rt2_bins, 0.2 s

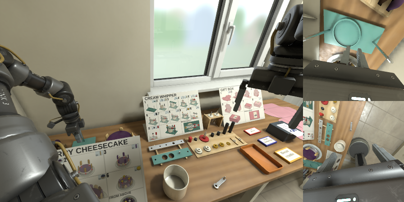R 527 1 1168, 0 0 -100, 0 -100 0, 110. L 236 671 864, 0 -1 -100, 49 87 -1, 22. Base. Camera 120 59 1358, 67 57 -47, 64 -77 0

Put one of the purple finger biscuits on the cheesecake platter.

0 128 128 128 128 128 128 0 108 160 128 128 128 114 205 128 128 128
